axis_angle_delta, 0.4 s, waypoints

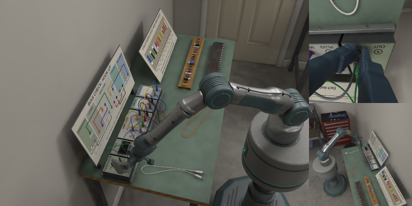R 684 326 67, 42 -7 -90, 28 96 6, 10. Base. Camera 252 995 1328, 26 -63 -73, -94 -33 -5

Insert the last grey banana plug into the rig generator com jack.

position: 0.1 0.1 -0.1; rotation: 0.10 -0.99 0.00 0.4; gripper: 2.5
base: 0.0 0.0 0.0
